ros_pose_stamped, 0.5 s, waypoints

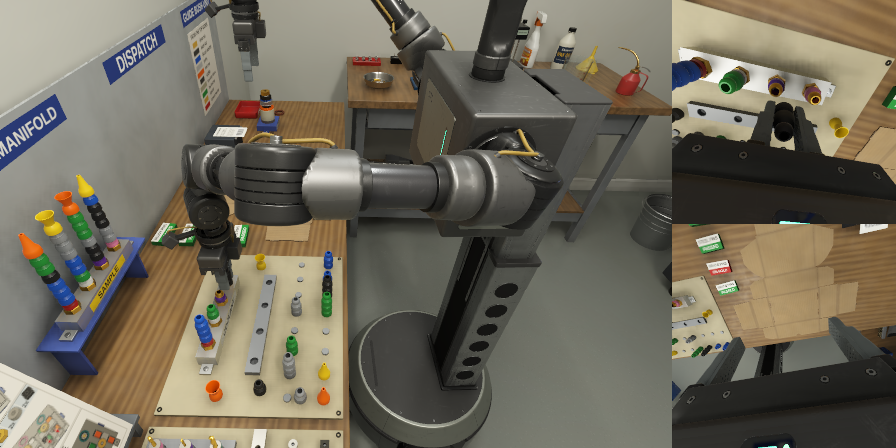R 556 -287 395, 0 0 -100, 0 -100 0, 110. L 588 177 93, 0 0 -100, -5 -100 0, 24. Base. Camera 379 734 726, -4 -76 -65, -100 4 2
right_pose: {position: {x: 0.5564, y: -0.2875, z: 0.3948}, orientation: {x: 1.000, y: 0.000, z: -0.001, w: 0.000}}
right_gripper: {position: 0.1100}
left_pose: {position: {x: 0.5885, y: 0.1767, z: 0.0927}, orientation: {x: -1.000, y: 0.027, z: 0.002, w: 0.000}}
left_gripper: {position: 0.0239}
base: {forward: 0.0000, left: 0.0000, turn_left: 0.000}

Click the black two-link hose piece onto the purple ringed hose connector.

right_pose: {position: {x: 0.5562, y: -0.2880, z: 0.3949}, orientation: {x: 1.000, y: 0.000, z: 0.000, w: 0.000}}
left_pose: {position: {x: 0.6069, y: 0.1905, z: 0.0886}, orientation: {x: -1.000, y: 0.027, z: 0.000, w: 0.002}}
left_gripper: {position: 0.0141}
